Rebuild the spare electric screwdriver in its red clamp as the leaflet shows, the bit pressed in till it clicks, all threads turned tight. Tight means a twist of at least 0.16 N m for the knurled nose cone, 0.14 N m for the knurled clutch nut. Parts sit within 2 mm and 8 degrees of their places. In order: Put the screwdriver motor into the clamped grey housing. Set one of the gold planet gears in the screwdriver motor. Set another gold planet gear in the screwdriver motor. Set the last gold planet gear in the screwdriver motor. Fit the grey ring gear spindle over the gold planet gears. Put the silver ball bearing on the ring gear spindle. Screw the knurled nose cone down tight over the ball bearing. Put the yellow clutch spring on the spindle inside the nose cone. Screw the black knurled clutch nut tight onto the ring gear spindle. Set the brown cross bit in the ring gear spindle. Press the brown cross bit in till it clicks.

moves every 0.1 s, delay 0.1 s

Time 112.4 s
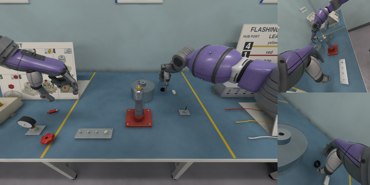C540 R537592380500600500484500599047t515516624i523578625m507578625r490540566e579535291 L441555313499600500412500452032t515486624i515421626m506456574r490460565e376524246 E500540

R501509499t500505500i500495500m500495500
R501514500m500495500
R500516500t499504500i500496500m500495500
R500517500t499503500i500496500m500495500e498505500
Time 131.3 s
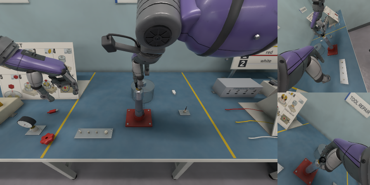C540 R500554326500600500494500600017t514531623i524563625m506564625r490540563e576504288 L441555313499600500412500452032t515486624i515421626m506456574r490460565e376524246 E500540

R500500500500517500500t505526490
R500500500500516500500r500500497
R501500500500516499500
R500500500500516499500r500501497
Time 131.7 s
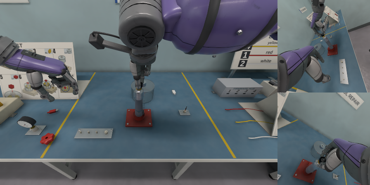C540 R499554326500600500518500598017t515531624i524563625m505563625r490540559e569502289 L441555313499600500412499452032t515486624i515421626m506456574r490460565e376524246 E500540

R500500500500516500500
R500500500500516500500
R500500500500516500500m500487495r500501499
R500500500500516500500
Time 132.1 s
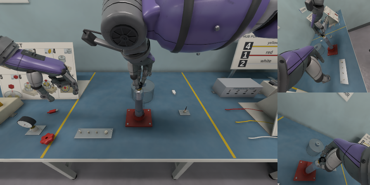C540 R499554326500600500539500592017t515531624i523563625m505563624r490541557e564501290 L441555313499600500412499452032t515486624i515421626m506456574r490460565e376524246 E500540

R500500500500516500500e485496501
R500500500500517500500
R500500500500516500500
R500500500500516500500
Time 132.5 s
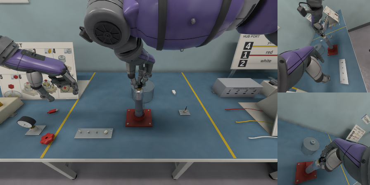C540 R499554326500600500563500578017t515531624i523563625m505563625r490542556e557500291 L441555313499600500412500452032t515486624i515421626m506456574r490460565e376524246 E500540

R500500500500516500500e485494499
R500500500500516500500e484488496
R500500500500516500500
R500500500500516500500
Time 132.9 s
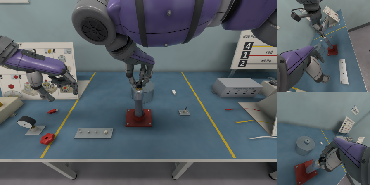C540 R499554326500600500580500561017t515531624i523563625m505563625r490542556e550498291 L441555313499600500412500452032t515486624i515421626m506456574r490460565e376524246 E500540

R500500500499515500500e489498499
R500500500500509500500
R500500499500503500500
hold
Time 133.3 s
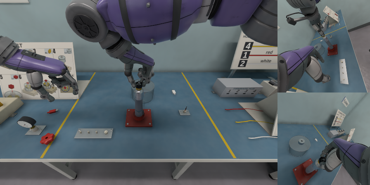C540 R499554326500600500589500546017t515531624i523563625m505563625r490542556e547497291 L441555313499600500412500452032t515486624i515421626m506456574r490460565e376524246 E500540

hold
R500500500500498500500t501520493i498489496m500491496r500501500
R500500500500495500500t500507498i500496499m500497499
R501500500500491500500t500499500i500501500m500501500r500499500
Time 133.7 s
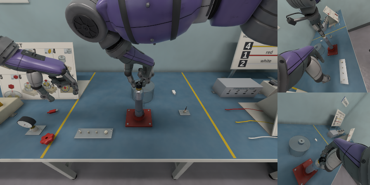C540 R499554326500600500588500547017t515531624i523563625m505563625r490542556e547497291 L441555313499600500412500452032t515486624i515421626m506456574r490460565e376524246 E500540

R501500500500485500500t500499500i500501500m500501500r500499500
R500500500500470500500t500499500i500502500m500502500e523493495
R500500500500456500500t500499500i500502500m500502500
R501500499500449500500t499497500i500504500m500504500
